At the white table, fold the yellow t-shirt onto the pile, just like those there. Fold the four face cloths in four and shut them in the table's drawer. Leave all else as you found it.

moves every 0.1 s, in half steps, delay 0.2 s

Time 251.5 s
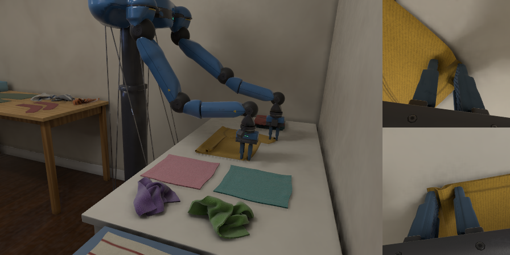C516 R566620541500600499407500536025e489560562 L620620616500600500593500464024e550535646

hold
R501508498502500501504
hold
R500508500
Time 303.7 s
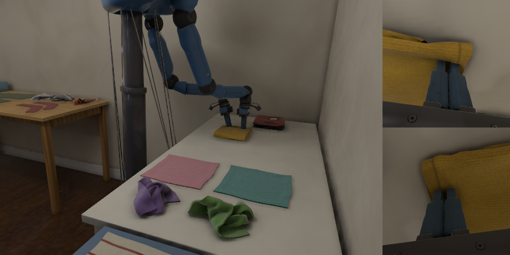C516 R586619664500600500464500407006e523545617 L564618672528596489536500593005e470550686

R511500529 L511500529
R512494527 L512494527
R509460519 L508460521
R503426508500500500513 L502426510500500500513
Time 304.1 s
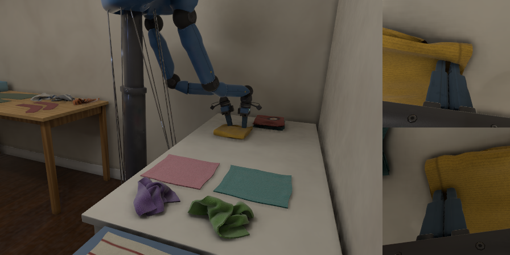C516 R588619670500600500464500407006e528541622 L567618678528596489536500593005e472549687

R498426481 L489426486
R496442456499500497526 L477442465500500500526
R497450446 L473452454
R497452446497500497518 L473452454500500500526
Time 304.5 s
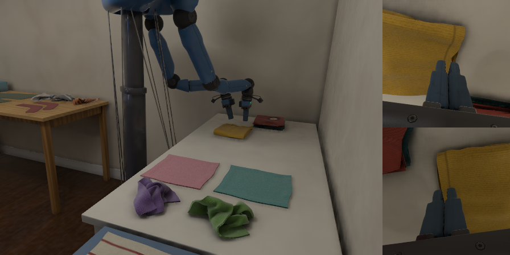C516 R589605669501600500464500407019e525544619 L566604678528595489536501593010e469550687

R498454446497500497500 L474452457
R498456451497500497500 L476456460
R498472471 L485474475
R498492490
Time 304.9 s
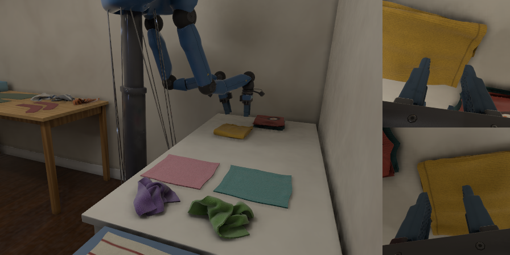C516 R589594657504600499464500407044e521547612 L560594668528595489536500593044e465551685

hold
R499500502500500500500
R499500502
R500500500 B499499500
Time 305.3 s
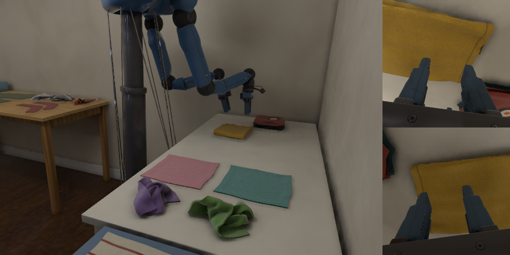C516 R588592655505600498464500407044e520547612 L559592666528595489536500593044e465551684

B490497500
B476492500
B464488500
B459487500
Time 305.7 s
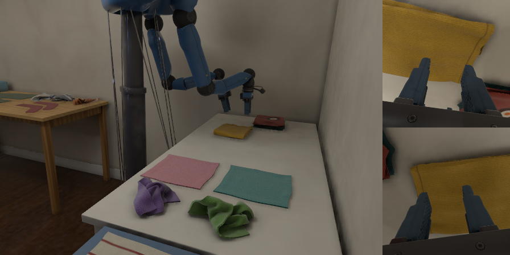C516 R587593654504600498464500407044e517547608 L558592665527595488536501593044e462551681

B464489500
B478493500
hold
hold
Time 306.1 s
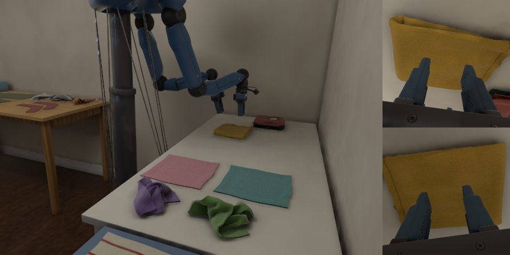C516 R573591639505600499464501407044e506547597 L544591651528595489536500593044e450551670

hold
hold
hold
hold
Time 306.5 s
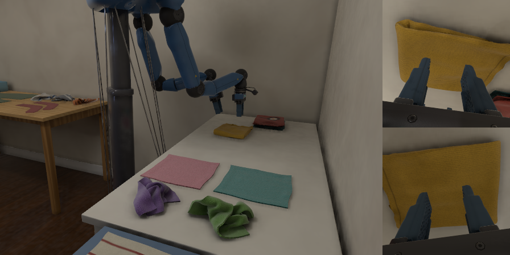C516 R576593642504600498464500407044e507547598 L546593653527596488536501593044e451551671

hold
hold
hold
hold
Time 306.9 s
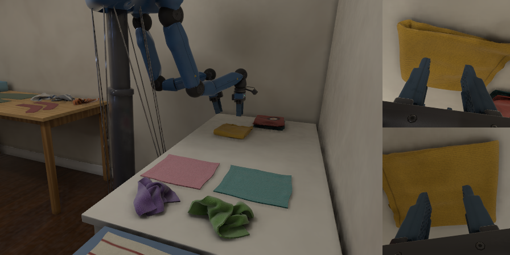C516 R573592640505600499464501407044e506547597 L544591651528595489536500593044e451551670

R500522471 L497522472501500503500 B500500500
R497540439501500503503 L492542441502500505503
R496548428 L493550429504500506500
R500550429501500503500 L497550430504500506504
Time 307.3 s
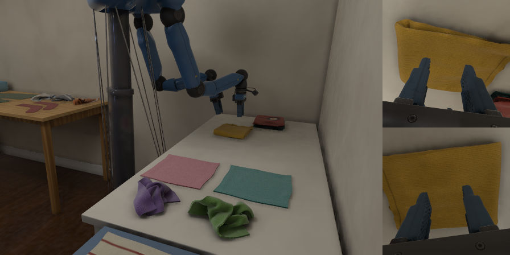C516 R574596637504600498464500407044e504549594 L545596648526596489536501593044e452551668

R501552432 L497552435504500506500
R501548441499500502500 L497548444502500505500
R501528465 L498528466500500504500
R499508488500500500500
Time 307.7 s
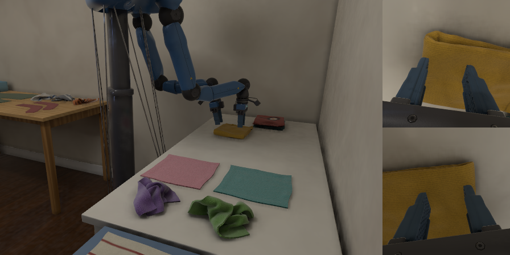C516 R574607621502600499464500407047e500551588 L544607633521597492536499593048e456549663

L498498499
hold
hold
hold
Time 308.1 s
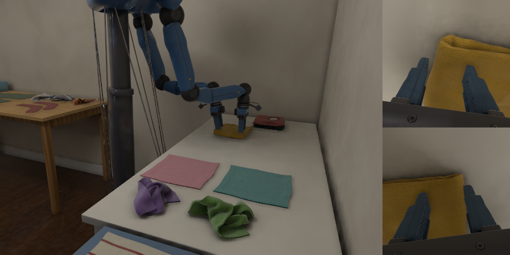C516 R574609618502600499464500407047e500551587 L543609630520598492535500594048e457549663

R502500501
L501500503
R501500503
hold
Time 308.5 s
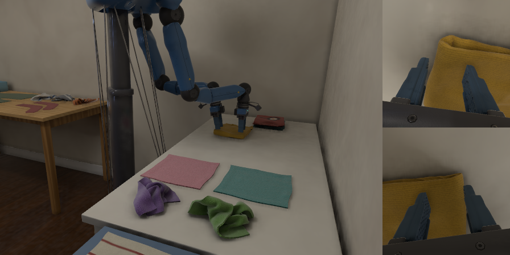C516 R574609618502600499464500407047e500551587 L544609630520598492536500593048e457549663

R500498500
hold
R495504496500504500500 L499504502500506500500
R488514492500512500500 L498512508500512500500
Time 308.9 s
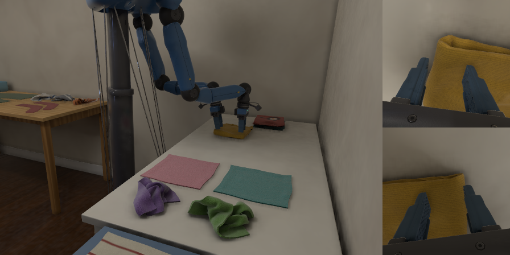C516 R574609618502600499464500407047e500551588 L544609630520598492536500593048e457549663

R488520492500512500500 L498516510501512498500
R494520495500506500500 L498516504
R496518498 L500518500500502500500
R500516500 L500518500
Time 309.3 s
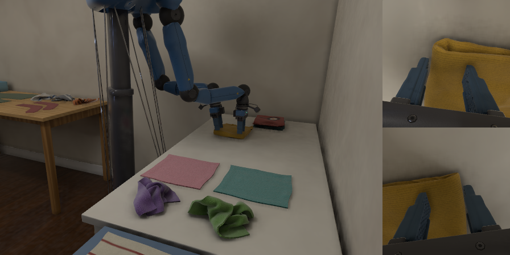C516 R573613617502600499458500409047e498551587 L543612632520598491542500591048e456549663

R500518500 L500516500
R500518500 L500518500
R500512500 L500512500
R500504500
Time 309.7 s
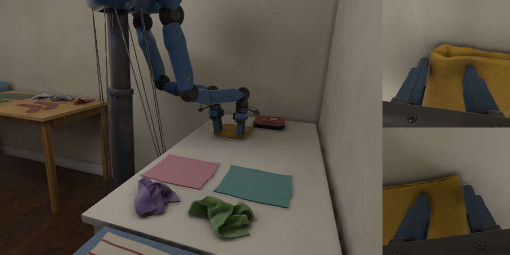C516 R572617617501600499458500409047e498551587 L543616632520598491542500591048e457549663

hold
L500502500
hold
hold
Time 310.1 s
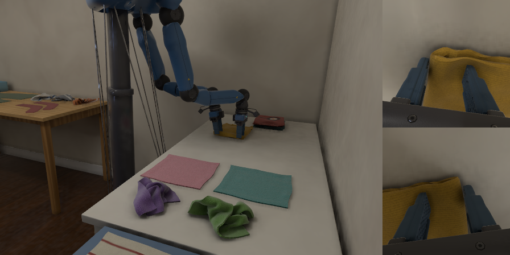C516 R572618617502600499458500409047e498551587 L543617632520598491542500591048e457549663

hold
hold
R498502499
hold
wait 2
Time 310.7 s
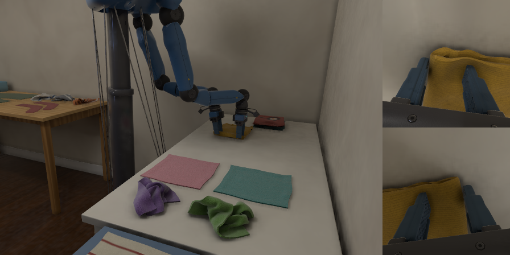C516 R572618617502600499458500409048e498551587 L543617632520598491542500591048e457549663

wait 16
R500500500500500500491 L500500500498500499490
hold
L500500500500500500500
hold
R500500500500500500497
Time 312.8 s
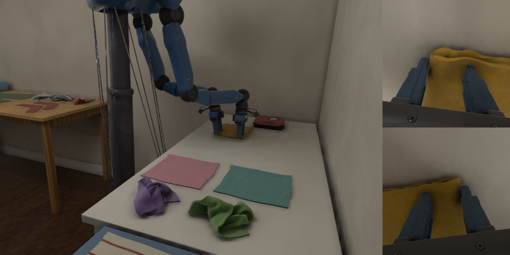C516 R572618617502600499458500409039e498551587 L543617632520597490542500591044e457549663

hold
R498500499500500500490 L500500500500500500490
R498500499500500500490
hold
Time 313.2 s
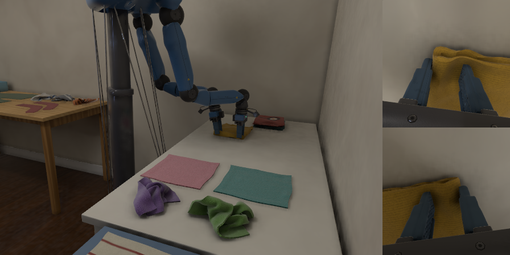C516 R572618617502600499458500409026e498551587 L543617632520598491542500591028e457549663

hold
R502502501500500500490 L500500500500500500490
R502502501500500500490
L500500500500500500497
hold
